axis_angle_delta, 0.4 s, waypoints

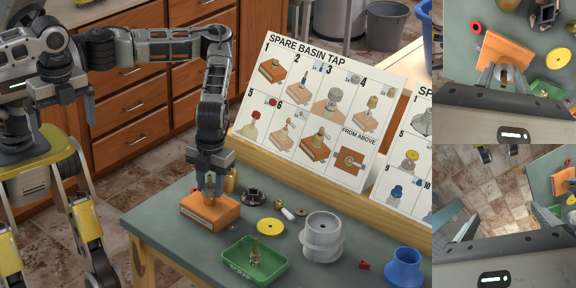R 341 -6 341, 0 0 -100, 0 100 0, 110. L 400 317 82, 0 -1 -100, 91 41 0, 41. Base. Camera 1459 -408 1052, -69 48 -55, 57 82 0

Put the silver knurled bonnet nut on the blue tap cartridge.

right position: 0.0 0.0 0.0
left position: 0.1 -0.1 -0.1; rotation: 0.01 0.00 -1.00 51.0; gripper: 0.1
base: 0.0 0.0 0.0
